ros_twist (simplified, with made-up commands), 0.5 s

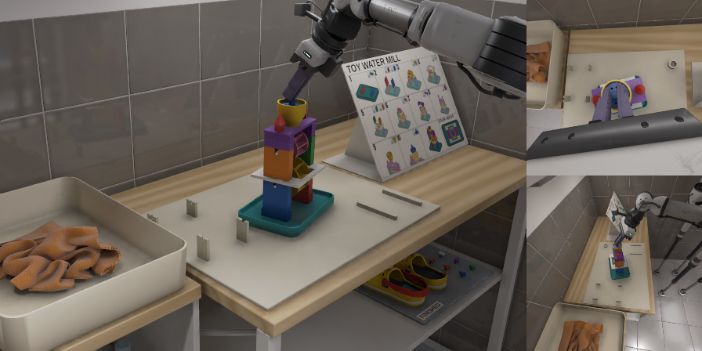R 717 210 274, 54 6 -84, 12 -99 0, 12. Base. Camera 27 1183 590, 57 -73 -38, -78 -62 2

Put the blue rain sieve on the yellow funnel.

twist: {linear: {x: 0.000, y: 0.000, z: -0.005}, angular: {x: 0.00, y: 0.00, z: 0.00}}
gripper: {position: 0.024}
cmd_vel: {linear: {x: 0.000, y: 0.000}, angular: {z: 0.000}}
